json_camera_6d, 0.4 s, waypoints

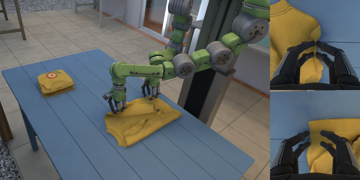R 91 35 1255, -10 81 58, 64 50 -58, 30, tips 18 -23 147, 18 23 146, -18 23 146, -18 -23 147. L -99 109 1106, -10 81 58, -64 -50 58, 0, tips 18 9 144, 18 -7 143, -18 -8 143, -18 8 143. Base. Camera 775, 10 -81 -58
{"right": {"position": [0.091, 0.035, 1.255], "rotation": [0.758, -0.314, 0.571, 0.644, 0.499, -0.580], "gripper": 0.030, "thumb": [0.018, -0.023, 0.147], "index": [0.018, 0.023, 0.146], "middle": [-0.018, 0.023, 0.146], "ring": [-0.018, -0.023, 0.147]}, "left": {"position": [-0.099, 0.109, 1.106], "rotation": [-0.760, 0.314, -0.569, -0.642, -0.503, 0.579], "gripper": 0.000, "thumb": [0.018, 0.009, 0.144], "index": [0.018, -0.007, 0.143], "middle": [-0.018, -0.008, 0.143], "ring": [-0.018, 0.008, 0.143]}, "base": [0.000, 0.000, 0.000]}

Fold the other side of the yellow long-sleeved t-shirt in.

{"right": {"position": [0.089, 0.042, 1.261], "rotation": [0.759, -0.314, 0.570, 0.643, 0.498, -0.581], "gripper": 0.030, "thumb": [0.018, -0.023, 0.147], "index": [0.018, 0.022, 0.146], "middle": [-0.018, 0.023, 0.146], "ring": [-0.018, -0.022, 0.147]}, "left": {"position": [-0.099, 0.109, 1.106], "rotation": [-0.760, 0.314, -0.569, -0.642, -0.502, 0.579], "gripper": 0.000, "thumb": [0.018, -0.015, 0.130], "index": [0.018, 0.026, 0.121], "middle": [-0.018, 0.025, 0.121], "ring": [-0.018, -0.026, 0.120]}, "base": [0.000, 0.000, 0.000]}
